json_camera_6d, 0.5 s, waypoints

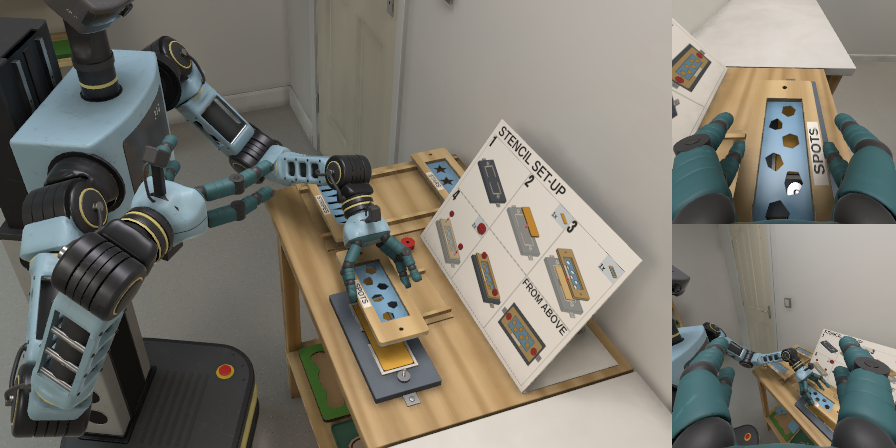R -147 -68 825, 38 -54 75, 92 27 -28, 112, tips 19 -66 131, 19 66 131, -19 66 131, -19 -66 131. L 82 109 1211, 27 93 -24, -95 21 -25, 106, tips 19 61 131, 19 -61 131, -19 -51 134, -19 52 133. Base. Camera 952, 0 -76 -65
{"right": {"position": [-0.147, -0.068, 0.825], "rotation": [0.048, -0.798, -0.601, 0.922, 0.267, -0.280], "gripper": 0.112, "thumb": [0.019, -0.066, 0.131], "index": [0.019, 0.066, 0.131], "middle": [-0.019, 0.066, 0.131], "ring": [-0.019, -0.066, 0.131]}, "left": {"position": [0.082, 0.109, 1.211], "rotation": [0.185, -0.290, -0.939, -0.945, 0.208, -0.250], "gripper": 0.106, "thumb": [0.019, 0.061, 0.131], "index": [0.019, -0.061, 0.131], "middle": [-0.019, -0.051, 0.134], "ring": [-0.019, 0.052, 0.133]}, "base": [0.000, 0.000, 0.000]}

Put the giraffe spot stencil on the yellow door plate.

{"right": {"position": [-0.147, -0.068, 0.825], "rotation": [0.046, -0.798, -0.601, 0.922, 0.265, -0.281], "gripper": 0.112, "thumb": [0.019, -0.066, 0.131], "index": [0.019, 0.066, 0.131], "middle": [-0.019, 0.066, 0.131], "ring": [-0.019, -0.066, 0.131]}, "left": {"position": [0.085, 0.161, 1.175], "rotation": [0.178, -0.289, -0.940, -0.945, 0.214, -0.245], "gripper": 0.106, "thumb": [0.019, 0.061, 0.131], "index": [0.019, -0.061, 0.131], "middle": [-0.019, -0.034, 0.134], "ring": [-0.019, 0.034, 0.134]}, "base": [0.000, 0.000, 0.000]}
